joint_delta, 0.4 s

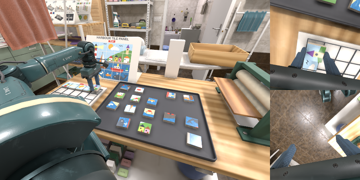R joints -13 131 37 94 -48 103 -153, 380 -338 1098, 0 0 -100, 0 100 0, 110. L joints 90 103 -84 88 -90 96 -74, 283 633 851, 0 0 -100, -85 -52 0, 47. Torso joints 249. Base. Head 49 34. Camera 88 66 1196, 55 62 -56, 75 -66 0

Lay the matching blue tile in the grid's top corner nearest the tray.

L486501479502505465500488
